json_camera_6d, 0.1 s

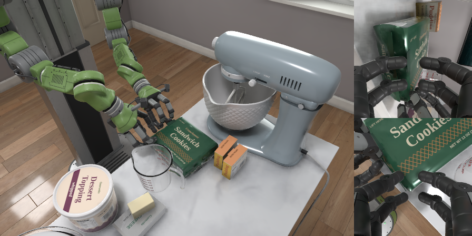R -88 62 845, 57 58 59, 9 67 -74, 19, tips 19 -20 144, 18 15 144, -18 16 144, -18 -16 144. L -30 16 881, 56 75 -34, 14 -49 -86, 15, tips 18 16 131, 18 -16 130, -18 -15 130, -18 16 130. Camera 680, -6 -72 -70
{"right": {"position": [-0.088, 0.062, 0.845], "rotation": [0.818, -0.471, -0.332, 0.085, 0.669, -0.738], "gripper": 0.019, "thumb": [0.019, -0.020, 0.144], "index": [0.018, 0.015, 0.144], "middle": [-0.018, 0.016, 0.144], "ring": [-0.018, -0.016, 0.144]}, "left": {"position": [-0.030, 0.016, 0.881], "rotation": [0.815, -0.433, 0.384, 0.143, -0.492, -0.858], "gripper": 0.015, "thumb": [0.018, 0.016, 0.131], "index": [0.018, -0.016, 0.130], "middle": [-0.018, -0.015, 0.130], "ring": [-0.018, 0.016, 0.130]}}

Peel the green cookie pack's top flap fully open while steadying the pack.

{"right": {"position": [-0.090, 0.070, 0.852], "rotation": [0.832, -0.457, -0.315, 0.083, 0.664, -0.743], "gripper": 0.035, "thumb": [0.018, -0.027, 0.147], "index": [0.018, 0.027, 0.146], "middle": [-0.018, 0.026, 0.147], "ring": [-0.018, -0.026, 0.147]}, "left": {"position": [-0.030, 0.007, 0.871], "rotation": [0.815, -0.433, 0.384, 0.144, -0.491, -0.859], "gripper": 0.010, "thumb": [0.018, 0.011, 0.131], "index": [0.018, -0.015, 0.130], "middle": [-0.018, -0.012, 0.130], "ring": [-0.018, 0.012, 0.131]}}
